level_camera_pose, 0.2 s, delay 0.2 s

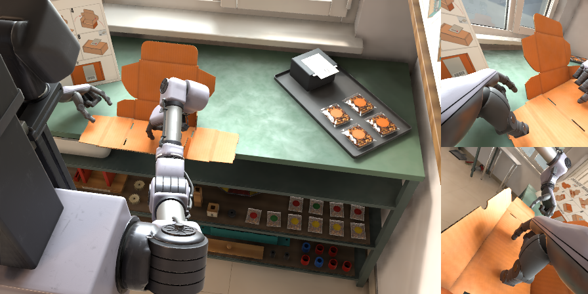R -195 1048 949, 0 100 7, -97 -1 23, 46, tips 15 4 124, 24 87 125, 5 44 75, -11 40 66, -27 38 60. L -419 1038 1059, 63 71 -32, -46 0 -89, 46, tips 15 -5 125, 24 -88 126, 5 -43 74, -11 -40 66, -27 -38 59. Base. Camera 1866, -1 76 65, 100 2 0
R451762487500600507403499523046t500500500i500500500m500500500r500500500l500500500 L395759515563571468454500411046t500500500i500500500m500500500r500500500l500500500 B500500500

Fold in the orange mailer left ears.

R451767485500600506403499523044t500503501i500502501l500500499 L396760514563571467454500411070t500517498i502483499
